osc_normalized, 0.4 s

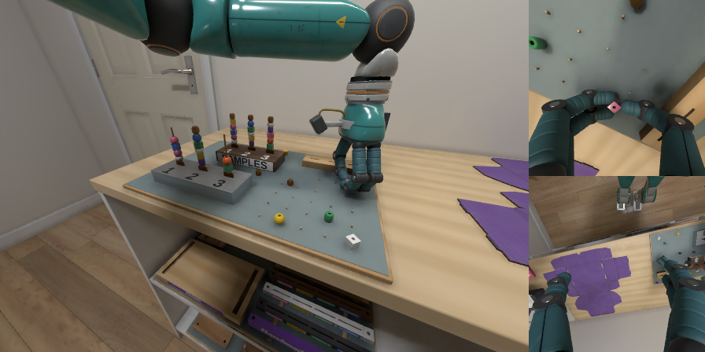R 371 -172 387, 0 0 -100, 0 100 0, 126, tips 0 -75 146, 12 74 147, -12 74 147. L 504 80 13, -5 -5 -100, 81 58 -7, 7, tips 0 13 129, 12 -10 130, -12 -10 131. Base. Head 34 29. Camera 178 51 192, 73 49 -48, 56 -83 0

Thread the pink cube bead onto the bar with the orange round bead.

[0.000, 0.000, 0.000, 0.000, 0.000, 0.000, -1.00, 0.000, 0.000, 0.000, 0.000, 0.000, 0.000, 0.000, 0.000, 0.000, -0.188, 0.269, 0.251, 0.005, -0.008, -0.515, 0.93, 0.000, 0.000, 0.000, 0.000, 0.000, 0.000, 0.000, 0.000, 0.000, 0.000, 0.000, 0.000, 0.000, 0.000]
